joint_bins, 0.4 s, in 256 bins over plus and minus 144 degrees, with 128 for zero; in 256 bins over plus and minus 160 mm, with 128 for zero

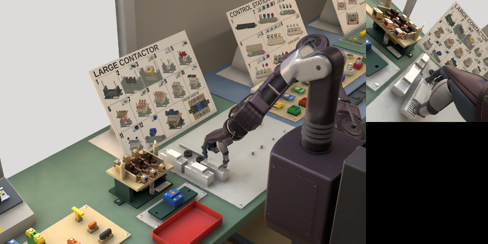R joints 117 48 -129 140 47 -68 103, 419 -131 54, 0 0 -100, 100 0 0, 38, tips 13 4 105, 13 74 105, 6 36 61, -8 33 54, -18 33 49. Torso joints 606. Base. Camera -394 896 979, 58 -63 -52, -74 -67 -1

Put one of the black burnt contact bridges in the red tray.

135 121 132 122 142 127 124 63 128 136 128 128 121 128 128 129 129 128 128 129 129 128 129 128 128 128 128
